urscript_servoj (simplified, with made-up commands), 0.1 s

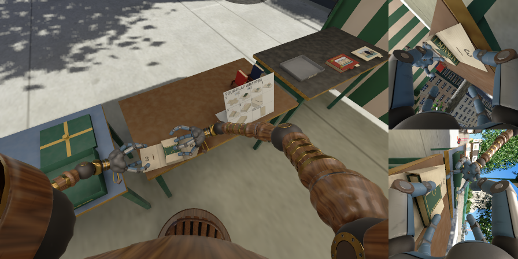R joints 17 56 -120 53 -3 61 93, 553 157 91, -37 91 -19, 61 39 69, 116, tips 0 -68 178, 67 0 178, 0 67 179, -66 1 179. L joints 107 65 -138 101 144 -27 -113, 468 350 79, 56 -68 -47, -30 37 -88, 131, tips 0 75 179, 76 0 179, 0 -75 179, -76 0 179. Torso joints 556. Base. Camera 104 9 948, 55 5 -84, 9 -100 0
right: servoj([0.2906, 0.9847, -2.1004, 0.9226, -0.0454, 1.0704, 1.6188])
right: rq_move(104)
right: set_thumb([0.000, -0.068, 0.178])
right: set_index([0.067, 0.000, 0.178])
right: set_middle([0.000, 0.067, 0.179])
right: set_ring([-0.066, 0.001, 0.179])
left: servoj([1.8590, 1.1259, -2.4077, 1.7659, 2.5140, -0.4682, -1.9725])
left: rq_move(85)
left: set_thumb([0.000, 0.075, 0.179])
left: set_index([0.076, 0.000, 0.179])
left: set_middle([0.000, -0.075, 0.179])
left: set_ring([-0.076, 0.000, 0.179])
set_torso([0.556])
set_base([0.000, 0.000, 0.0000])

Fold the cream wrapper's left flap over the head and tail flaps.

right: servoj([0.2793, 0.9791, -2.1010, 0.9011, -0.0436, 1.0818, 1.6273])
right: rq_move(100)
right: set_thumb([0.000, -0.071, 0.179])
right: set_index([0.068, 0.000, 0.178])
right: set_middle([0.000, 0.067, 0.178])
right: set_ring([-0.083, -0.008, 0.178])
left: servoj([1.8574, 1.1222, -2.4057, 1.7734, 2.4943, -0.4597, -1.9521])
left: rq_move(83)
left: set_thumb([0.000, 0.076, 0.179])
left: set_ring([-0.076, 0.001, 0.179])
